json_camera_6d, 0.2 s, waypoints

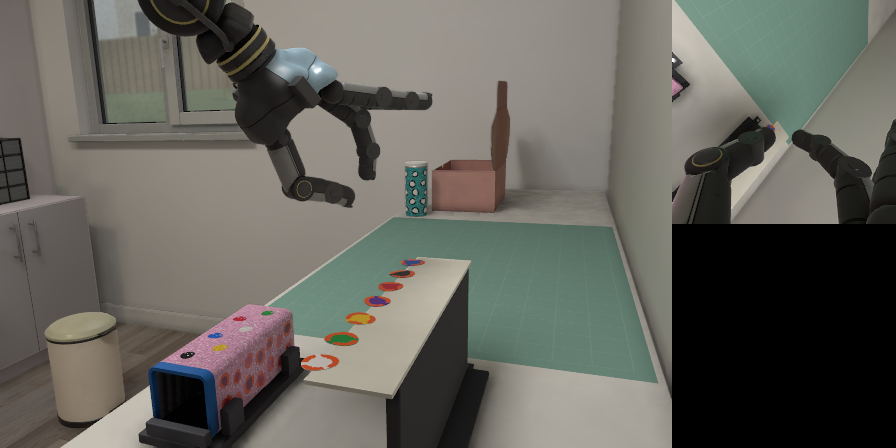R 19 -56 680, 59 63 50, 62 -75 23, 19, tips 0 -22 176, 30 122 159, 0 20 178, -30 122 159. Camera 341, -4 -98 -22
{"arm": {"position": [0.019, -0.056, 0.680], "rotation": [-0.523, -0.174, 0.835, 0.616, -0.754, 0.229], "gripper": 0.019, "thumb": [0.000, -0.022, 0.176], "index": [0.030, 0.122, 0.159], "middle": [0.000, 0.020, 0.178], "ring": [-0.030, 0.122, 0.159]}}

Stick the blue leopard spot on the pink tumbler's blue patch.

{"arm": {"position": [0.016, -0.049, 0.688], "rotation": [-0.383, -0.186, 0.905, 0.625, -0.773, 0.106], "gripper": 0.019, "thumb": [0.000, -0.022, 0.176], "index": [0.030, 0.126, 0.156], "middle": [0.000, 0.020, 0.178], "ring": [-0.030, 0.125, 0.156]}}
